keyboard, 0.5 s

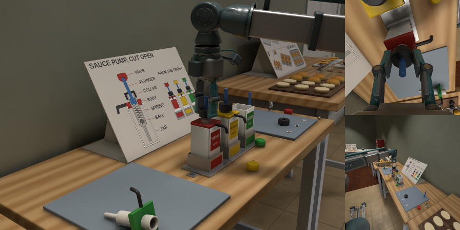R 83 265 907, 0 100 0, 58 0 -81, 37. Base. Camera 425, 0 29 96, 100 1 0

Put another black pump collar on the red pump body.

> e59 x36
